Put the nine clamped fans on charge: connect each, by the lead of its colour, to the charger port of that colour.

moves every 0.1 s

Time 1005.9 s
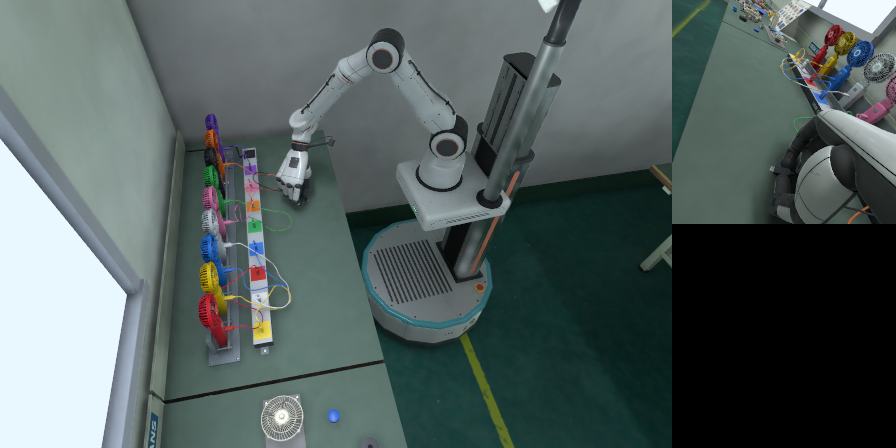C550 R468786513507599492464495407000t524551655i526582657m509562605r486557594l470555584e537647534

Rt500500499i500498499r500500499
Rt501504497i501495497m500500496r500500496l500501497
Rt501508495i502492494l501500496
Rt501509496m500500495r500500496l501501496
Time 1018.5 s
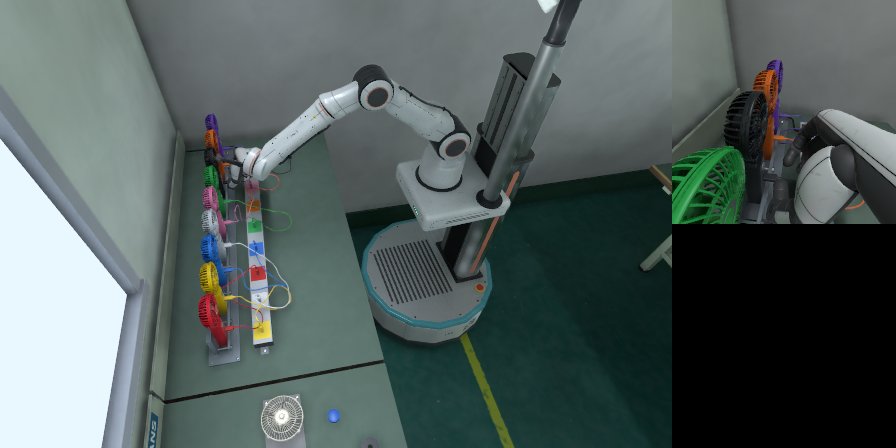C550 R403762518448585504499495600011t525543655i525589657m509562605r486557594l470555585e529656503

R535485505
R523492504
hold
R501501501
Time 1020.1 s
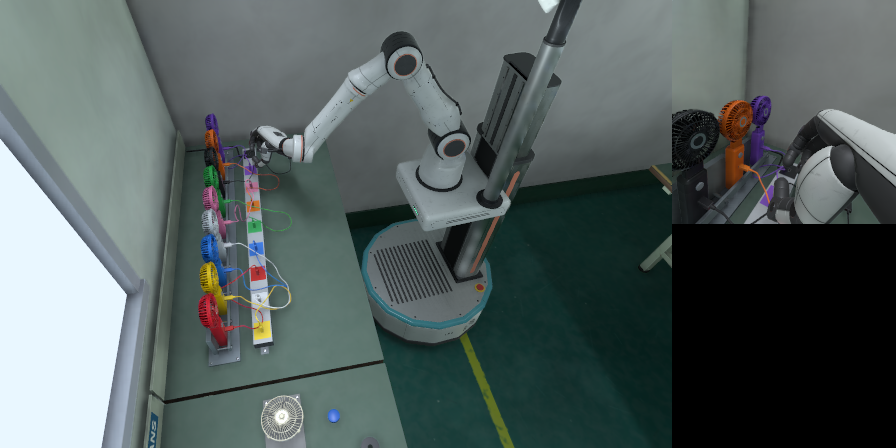C550 R423751537441580510468465588008t525546654i525588657m509562605r486557593l470556584e546639513

R510503518507485500500
R510503518506486500500
R510503517505486499500
R510503517504486499500
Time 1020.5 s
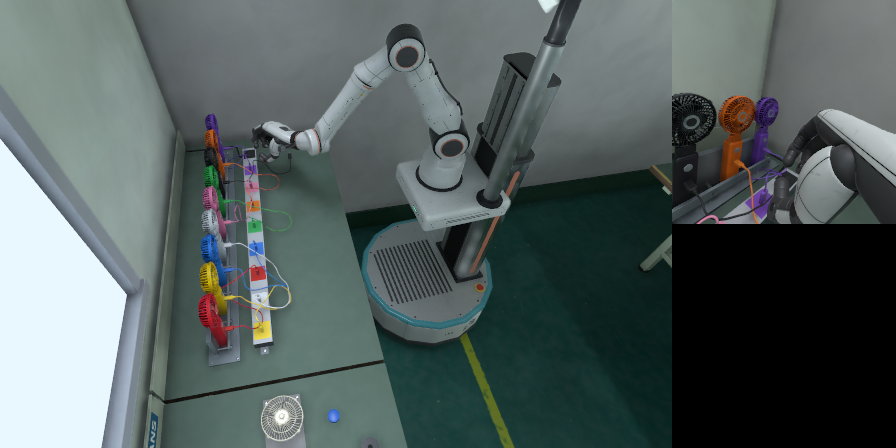C550 R426753545440580505450458575008t525546654i525588657m509562605r486557593l470556584e549637519

R510504518503487498500
R509504518503487498500
R509504518503487497500
R509504517503488497500
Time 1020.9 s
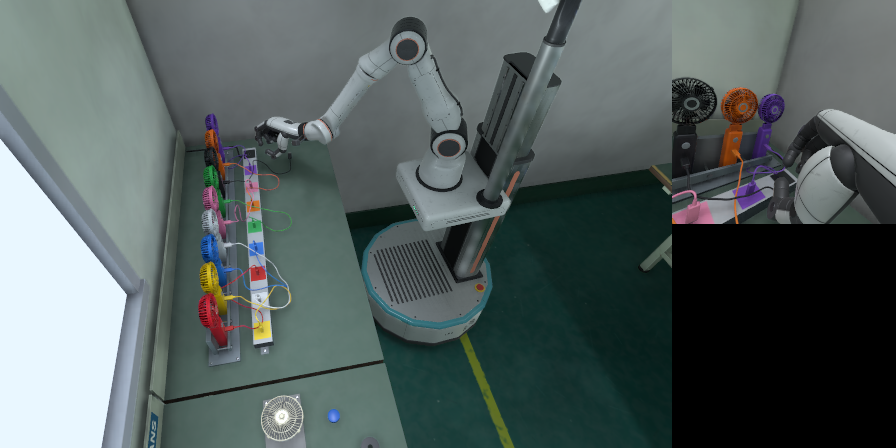C550 R430755552443582497434457561008t525546654i525588657m509562605r486557593l470556584e552636527

R509505517503488496500
R509506516503488495500
R509505517504488495500
R509505517505488494500
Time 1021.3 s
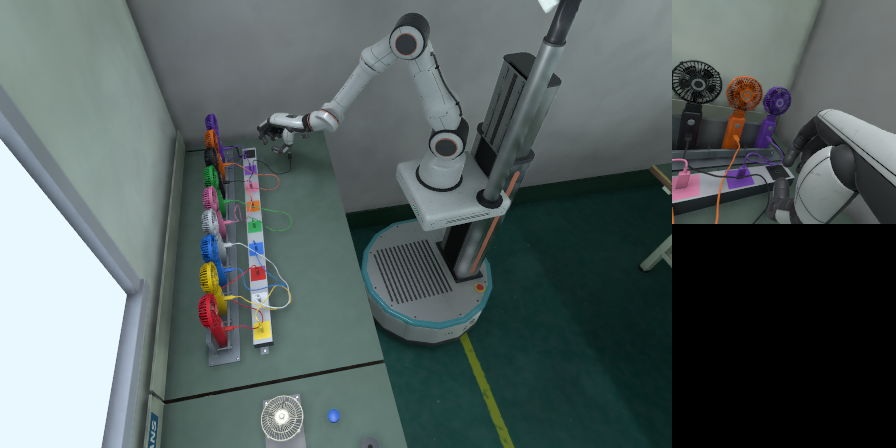C550 R434758559450586492421459546008t525546654i525588657m509562605r486557593l470556584e554636533

R508506516506488493500
R508507515506487493500
R508507515507487493500
R509507515509488492500
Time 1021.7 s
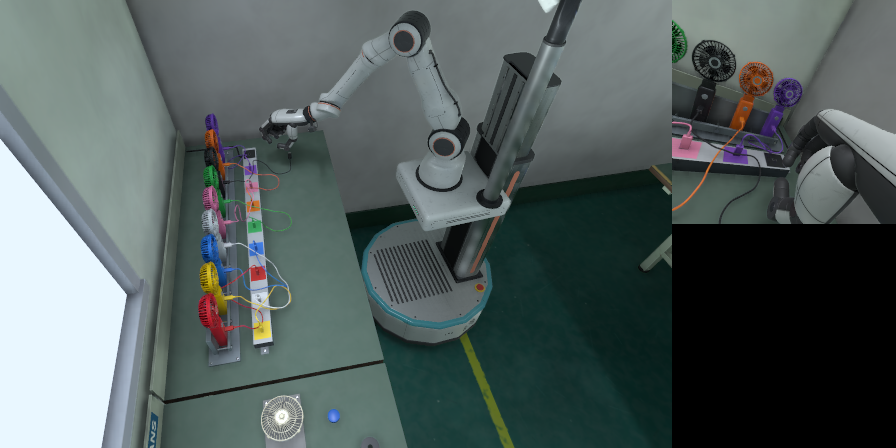C550 R438762566461592492410464525008t525546654i525588657m509562605r486557593l470556584e554637539

R508507514510488491500
R508508514510487491500
R508508514511488491500
R507508513511488491500
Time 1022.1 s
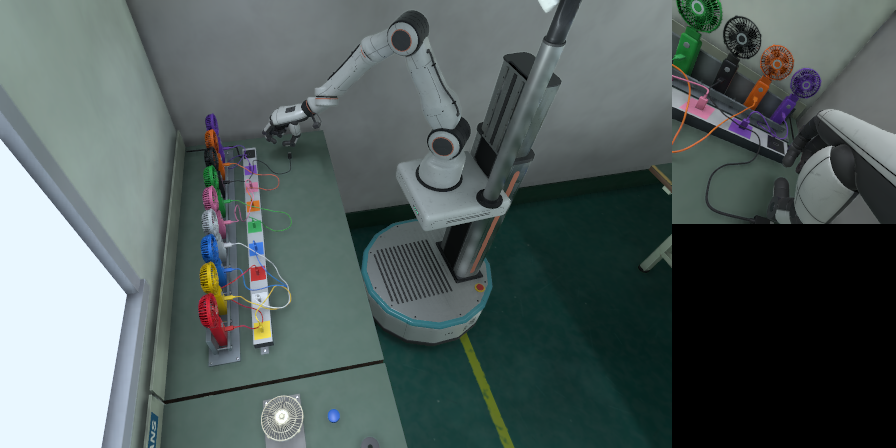C550 R442766573475597501403475503008t525546654i525588657m509562605r486557593l470556584e553638542

R507510513512489490500
R508512513512490490500
R509515514510491491500
R510520515507494493500
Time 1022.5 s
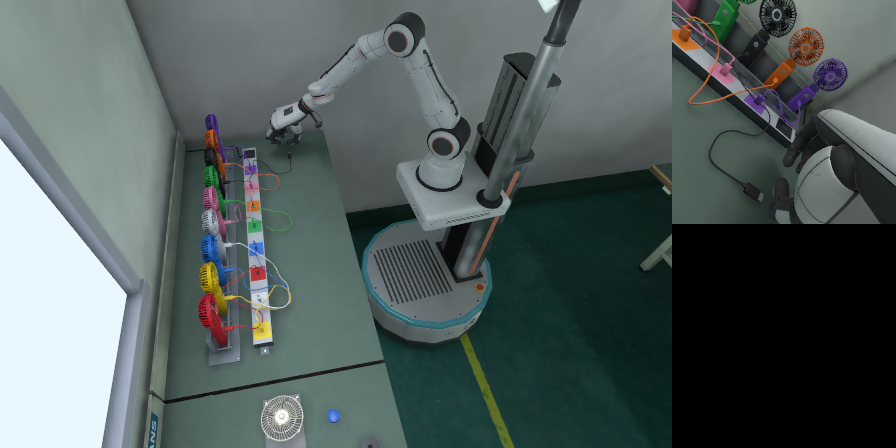C550 R446772580487598514402490484008t525546654i525588657m509562605r486557593l470556584e551641544

R507522512503498495500
R505518507500500497500
R503510503
hold
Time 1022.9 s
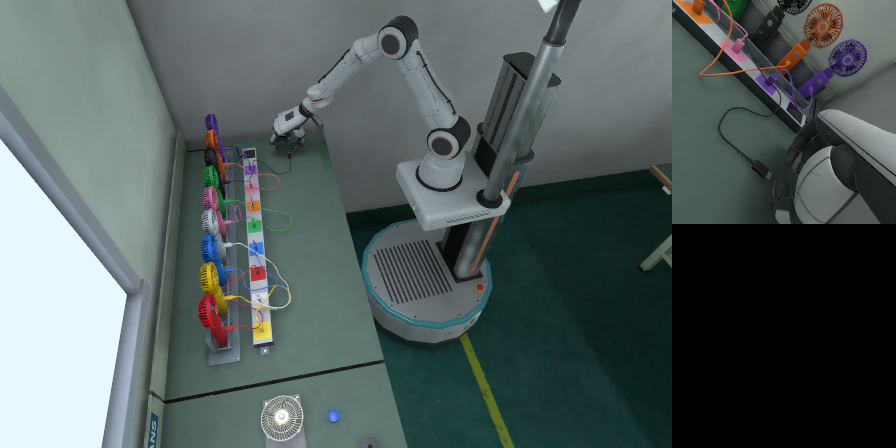C550 R448780584492598516402495482008t525546654i525588657m509562605r486557593l470556584e547644548

hold
hold
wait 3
R501498499
hold
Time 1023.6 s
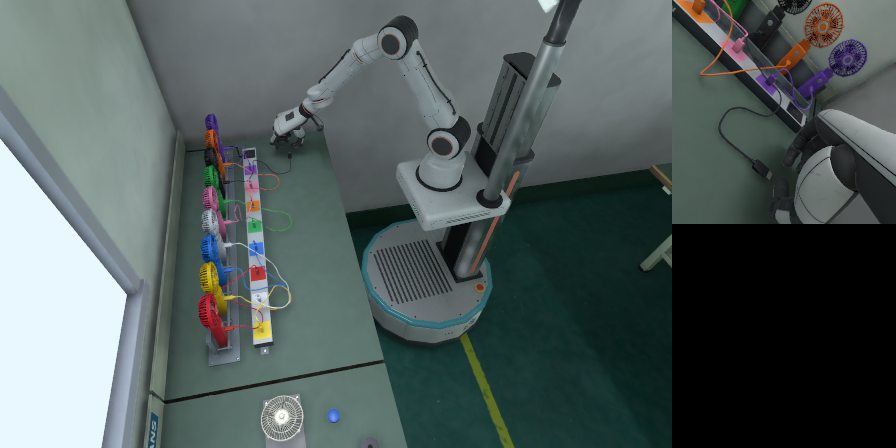C550 R448780584492598516402495482008t525546654i525588657m509562605r486557593l470556584e547644547

hold
hold
R502502493496500498500
R504504486491500497500
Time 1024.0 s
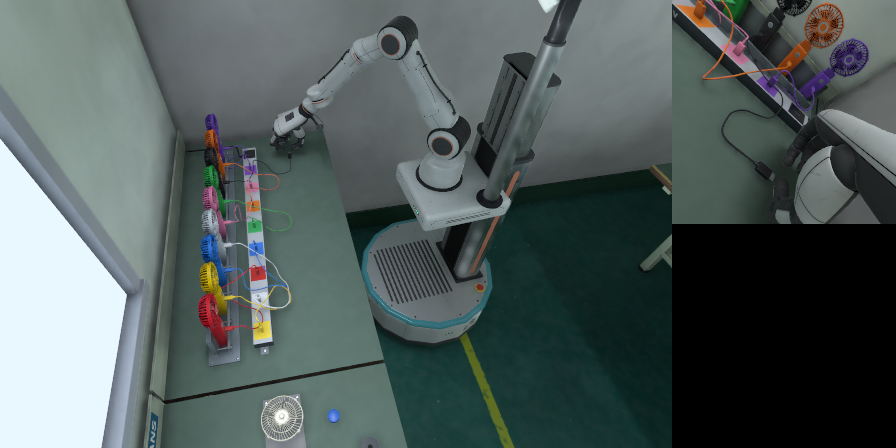C550 R448780583493599514402496483008t525546654i525588657m509562605r486557593l470556584e547644548

R505505484489500498500
R504505486490500498500
R503508489493500499500
R502510493
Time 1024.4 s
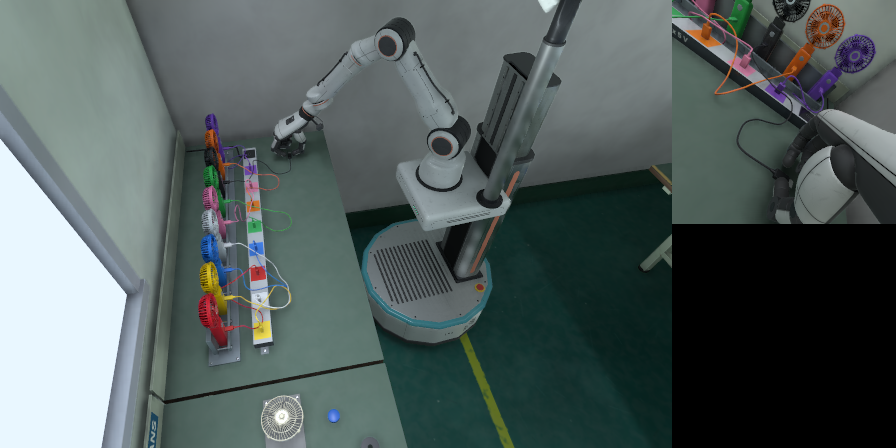C550 R450784576497600499401497483008t525546654i525588657m509562605r486557593l470556584e545646549

R502508496
R501504498
hold
R501500500
hold
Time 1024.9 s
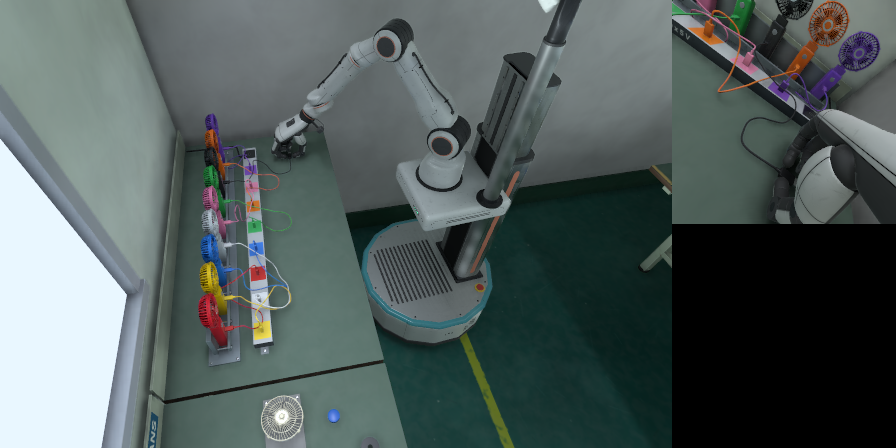C550 R450786575496600499401496483008t525546654i525588657m509562605r486557593l470556584e544647550

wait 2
Rt499502500i500497500
Rt500504500i501495500
Rt500504500
Rt500503500i500495500
Rt500503500i500495500
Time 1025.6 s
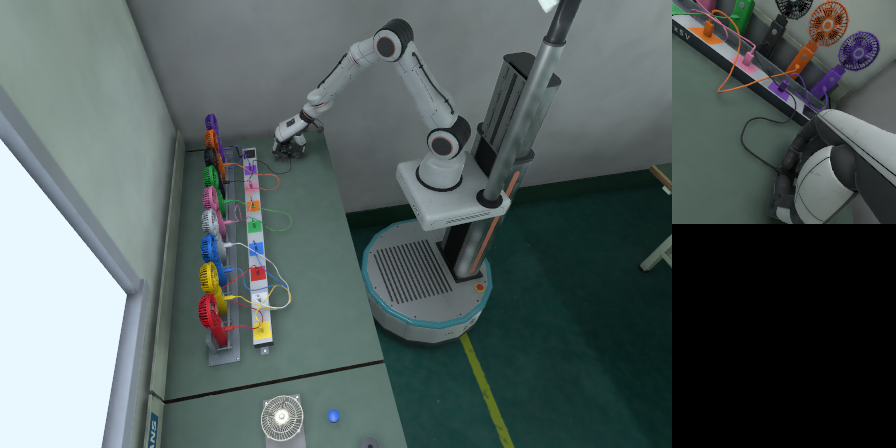C550 R450786575496600499401496483002t524549655i525584657m509562605r486557593l470556584e544647550

Rt500499499i500499499m500500499
Rt500501498i500498498m500500496r500501496l500501497
Rm500499495r500500496
Rt500503499i500497499m500500495r500500496l501500496
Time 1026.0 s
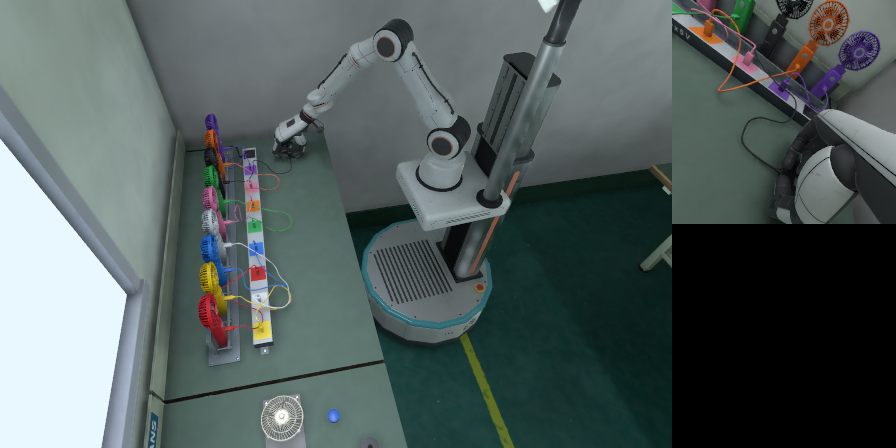C550 R450786575496600499401496483002t524549653i526583656m509561601r486557590l470556582e544647550

R500498500i500497500m500500495r500500496l501501497
Rm500500496r500500496l500501497
Rt501503500m500500496r500501496l500501497
R501499499m500501496r499501497l500501497
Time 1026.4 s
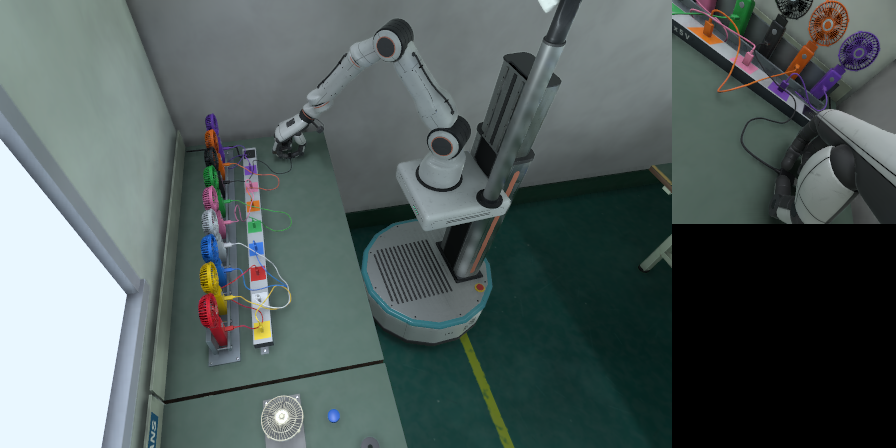C550 R450786575496600499401496483002t524549654i526582656m509562596r486557585l470557577e544647550

Rl500501497
R501498499t501504499r499502498
R501496499
R501495500
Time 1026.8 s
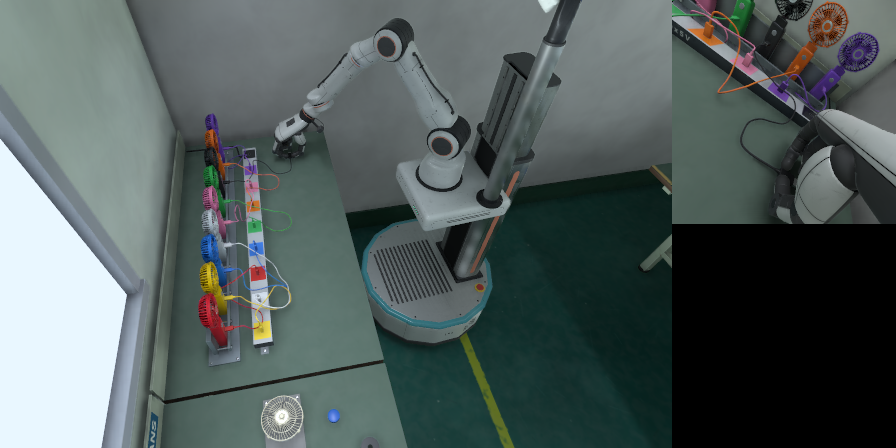C550 R450785575496600499401496483002t525550655i525582657m509563593r486559583l469558575e545647550

R500494500
R500490500
R501486499
R501489499
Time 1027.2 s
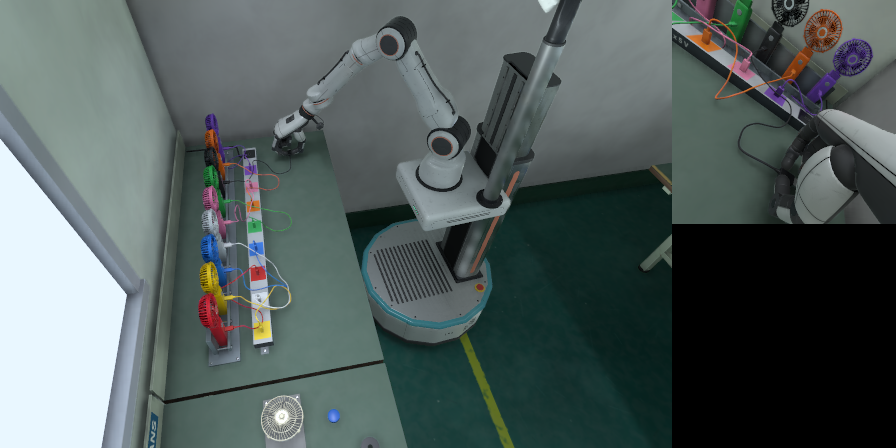C550 R450781575496600500401496483002t525550655i525582657m509563593r486559583l469558575e546645548

hold
hold
hold
R501499500
R501494500
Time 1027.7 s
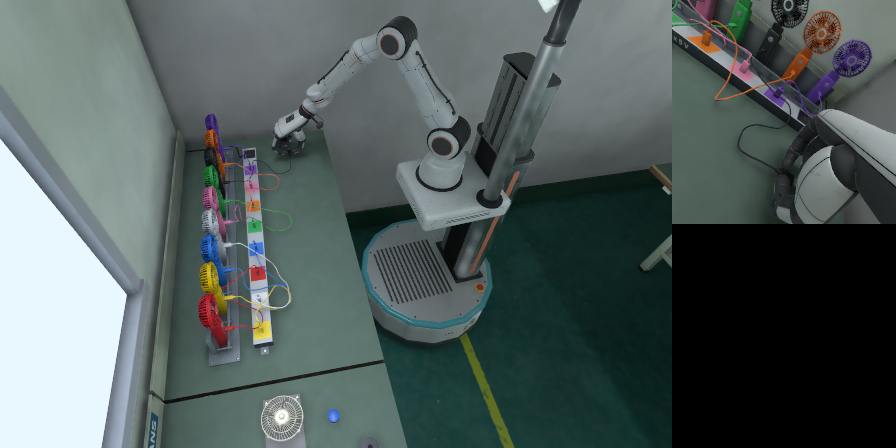C550 R450781575496600499401496483002t525550655i525582657m509563593r486559583l469558575e547645548

R500485500501501502500
R499477500500503505500
R499475500496507508500
R499479501493511510500
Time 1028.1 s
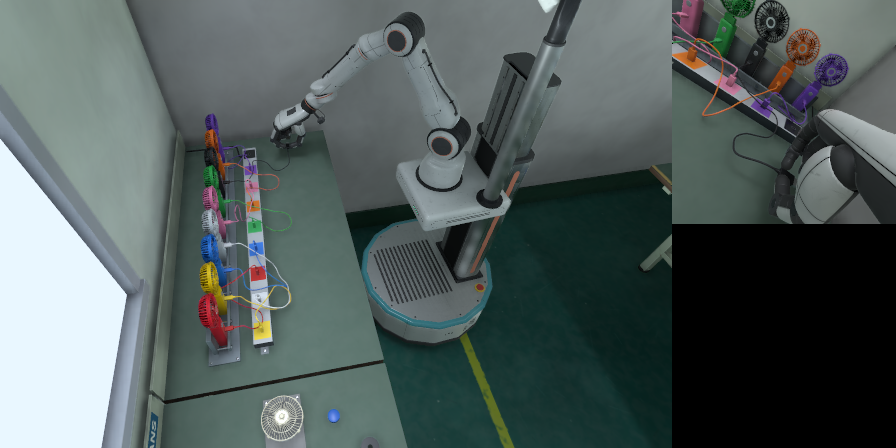C550 R449771575487599497401487491002t525550655i525582657m509563593r486559583l469558575e551641546

R499484501493512511500
R499487501494512511500
R499487501494512510500
R499487501495513510500
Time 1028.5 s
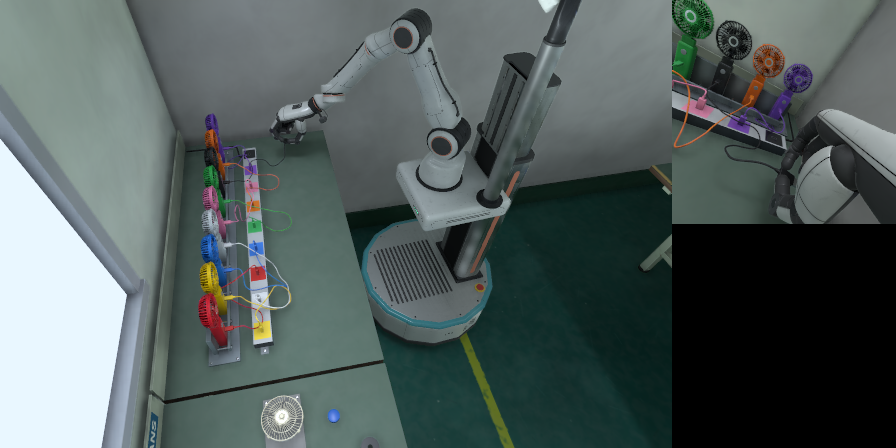C550 R447765576471595491405472512002t525550655i525582657m509563593r486559583l469558575e556638545

R499488500497513509500
R498488500498512508500
R498488500499512508500
R497488500500512507500
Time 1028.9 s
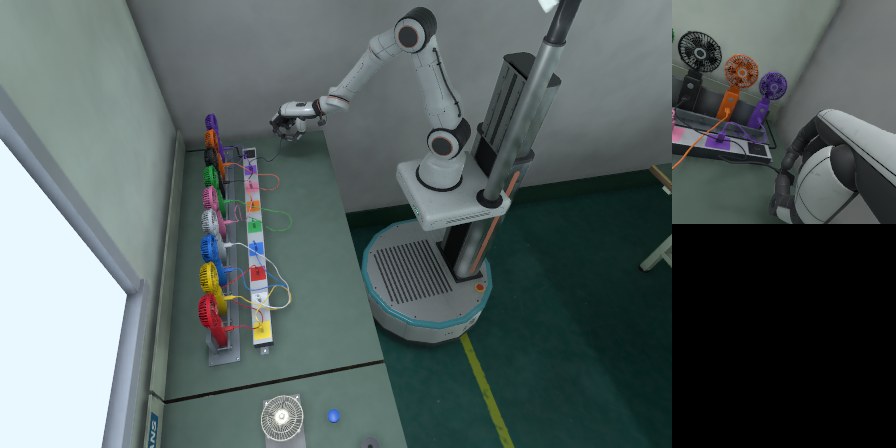C550 R445760576458591495413461530002t525550655i525582657m509563593r486559583l469558575e558636541

R497489499501512506500
R496489500501512506500
R495488500501512505500t500503499i501496499
R495488500502513504500
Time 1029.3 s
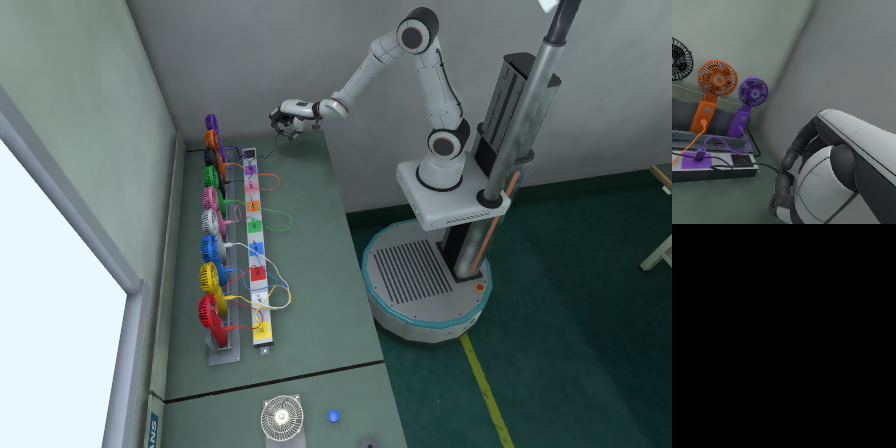C550 R443755577451587505423454545002t524550655i526582657m509563593r486559583l469558575e559634537

R494488500502513504500
R494489500502512503500
R493490500502512502500
R491491500502513502500
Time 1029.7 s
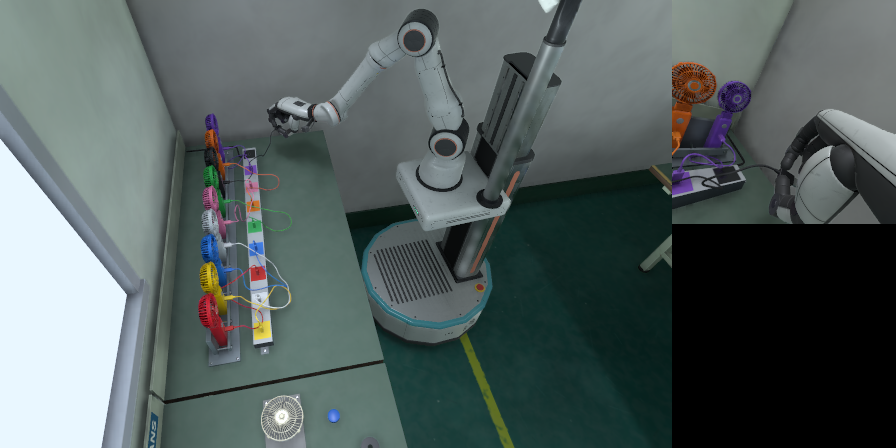C550 R440751578449585515433450555002t524550655i526582657m509563593r486559583l469558575e559633532

R490493500501513501500
R489495500500513500500
R488496500499513499500
R488499499498514498500
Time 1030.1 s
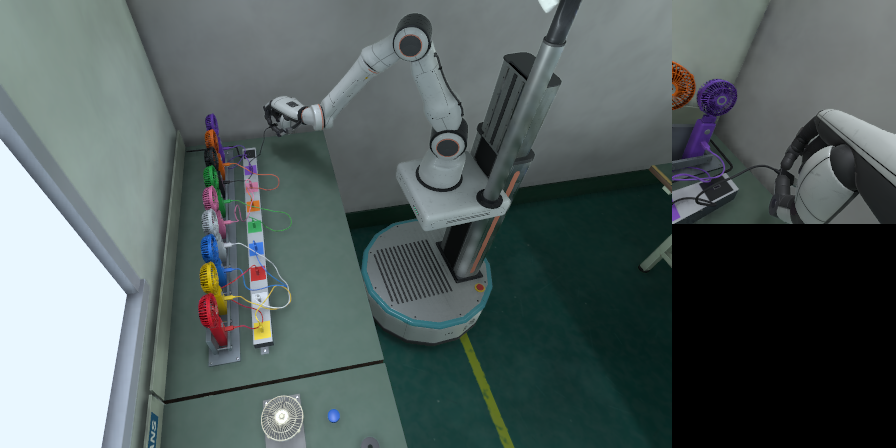C550 R435749578454585525447451569002t524550655i526582657m509563593r486559583l469558575e555635528

R489502499497514498500
R489505498496514497500
R490507498494514497500
R492507498493514496500
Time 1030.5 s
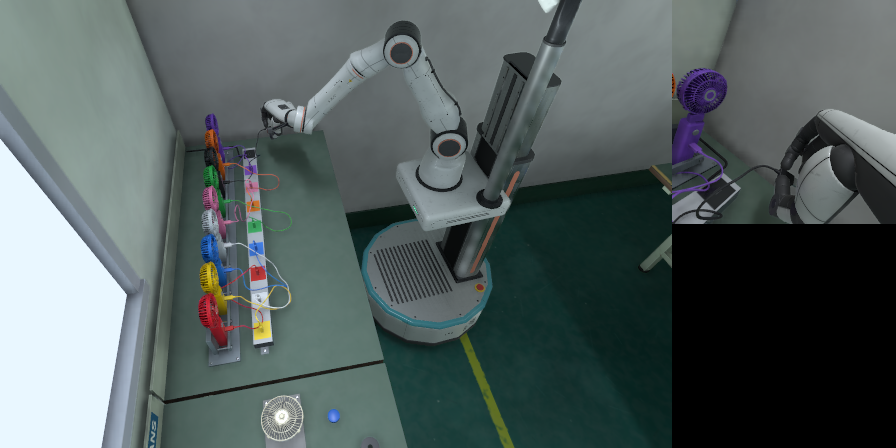C550 R431752578464589527462459583002t524550655i526582657m509563593r486559583l469558575e548639526

R493508498491514496500
R493508498489513496500
R494509498488513496500
R494510499487512497500
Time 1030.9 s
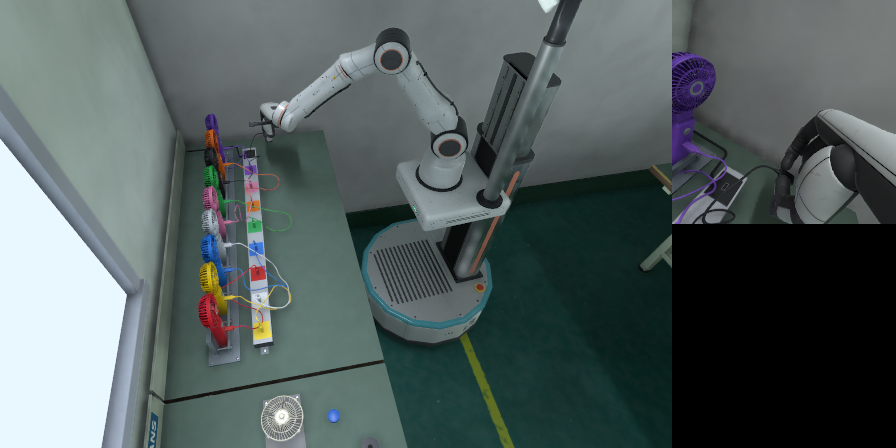C550 R428757576474595518478476594002t524550655i526582657m509563593r486559583l469558575e541643525

R494513498486511497500
R493518497487509496500
R491525496491505496500
R491529496495502497500
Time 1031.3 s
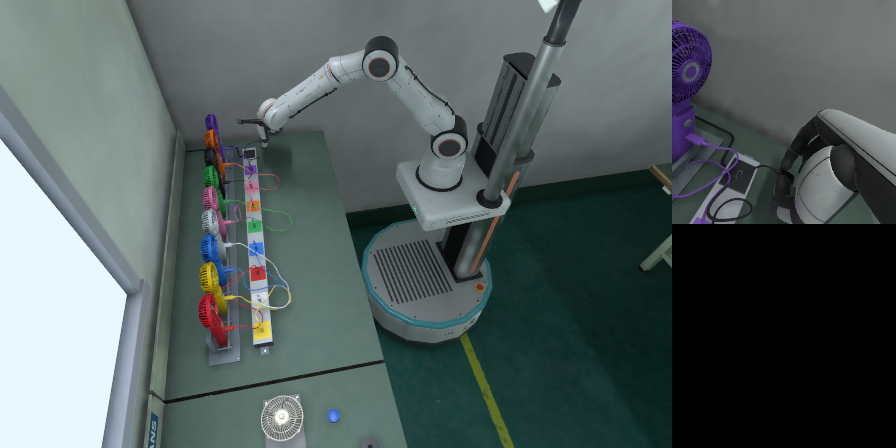C550 R424767574481598505487493599002t524550655i526582657m509563593r486559583l469558575e533650527

R494528496498500498500
R496523497499499498500
R497517498
R499511499500500500500
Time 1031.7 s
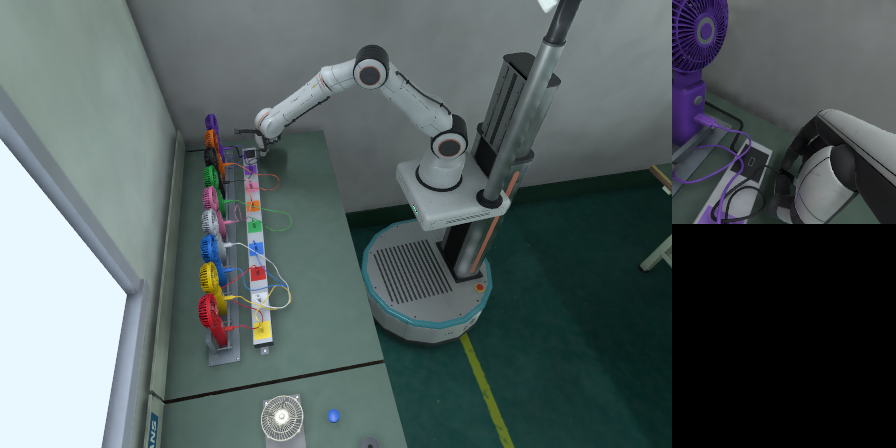C550 R423776573484599503487495599002t524550655i526582657m509563593r486559583l469558575e527656528

hold
R501499499
R501499499500500500500
hold
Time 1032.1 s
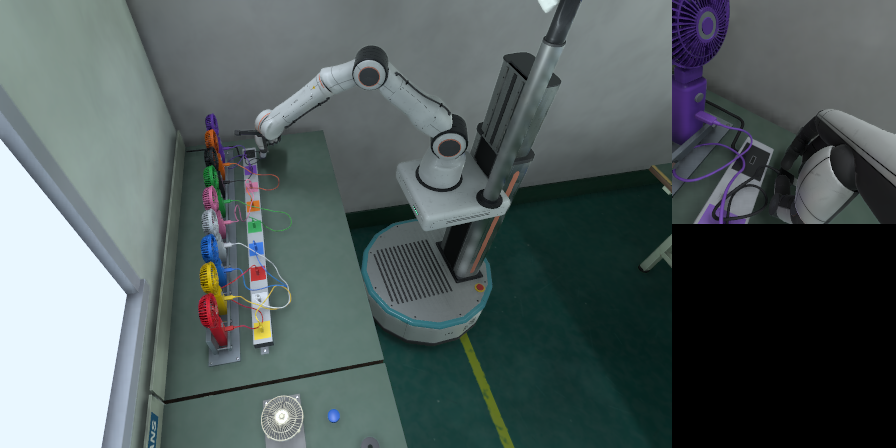C550 R423777572484599503487495599002t524550655i526582657m509563593r486559583l469558575e527657528

hold
R496501498
R492503496
R494505497
